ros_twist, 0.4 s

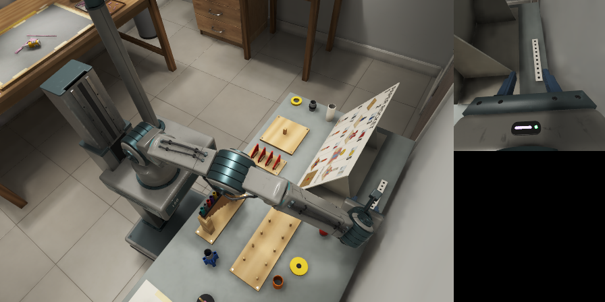R 741 201 849, 7 74 -67, 100 -10 0, 56. Base. Camera 657 -331 1785, -36 45 -81, 86 50 -11

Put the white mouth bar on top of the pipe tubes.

twist: {linear: {x: 0.029, y: 0.073, z: -0.072}, angular: {x: 0.00, y: 0.00, z: 0.00}}
gripper: {position: 0.056}
cmd_vel: {linear: {x: 0.000, y: 0.000}, angular: {z: 0.000}}
